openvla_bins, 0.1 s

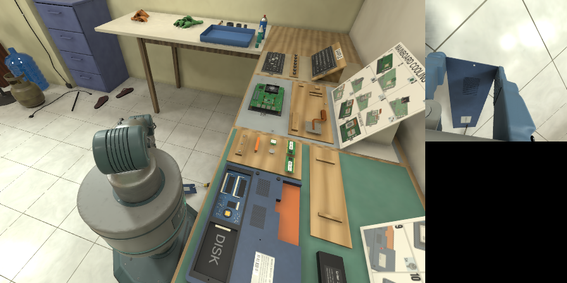R -410 311 1420, -24 57 78, -22 -82 53, 85. Base. Camera 1360, 2 -70 -72

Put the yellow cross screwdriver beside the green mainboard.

119 130 126 128 128 128 213 128 128 128
